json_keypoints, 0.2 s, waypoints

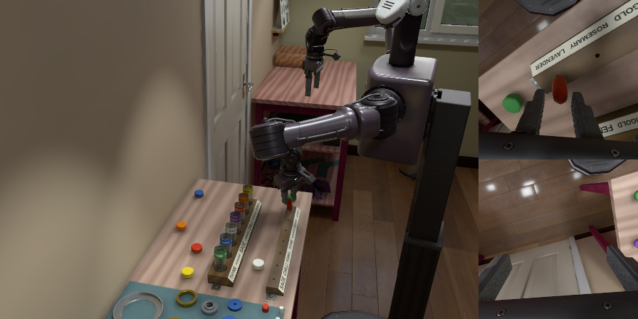R 397 -321 366, 0 0 -100, 0 100 0, 110. L 346 72 85, 6 -23 -97, 47 86 -18, 30. Base. Camera -45 1392 912, 36 -82 -44, -91 -41 1
{"right": {"points": [397.2, -320.8, 485.9, 397.1, -385.9, 365.9, 397.0, -255.9, 365.9]}, "left": {"points": [339.0, 99.8, 201.1, 357.8, 93.8, 80.1, 333.9, 50.5, 89.0]}, "base": [0.0, 0.0, 0.000]}

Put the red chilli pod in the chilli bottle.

{"right": {"points": [397.2, -320.9, 485.8, 397.1, -386.0, 365.9, 397.1, -256.0, 365.7]}, "left": {"points": [338.9, 99.8, 201.2, 356.8, 92.1, 80.6, 334.8, 52.2, 88.7]}, "base": [0.1, 0.0, 0.000]}
